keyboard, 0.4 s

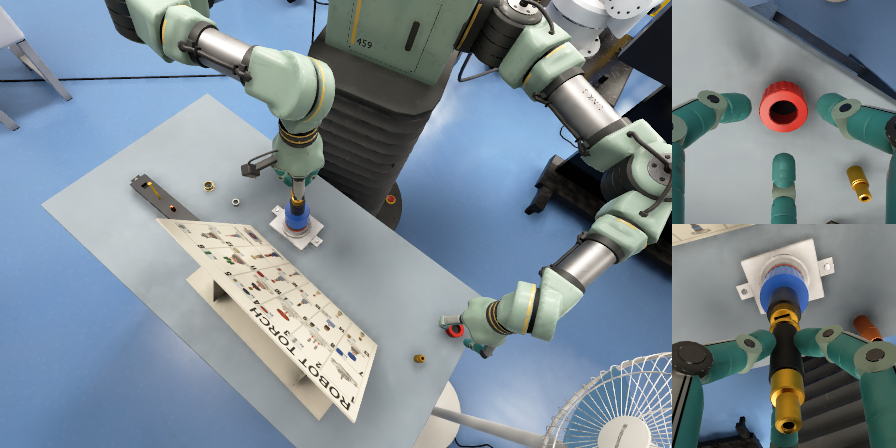R -12 539 333, 0 100 0, -9 0 100, 15, tips 0 -15 146, 14 8 146, -13 8 146. L 368 700 85, 0 100 0, 38 1 -92, 50, tips 0 33 147, 29 -17 146, -28 -17 147. Base. Camera 744, 11 90 42, 99 -12 0

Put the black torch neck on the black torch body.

R> d1 f7 w1 x14
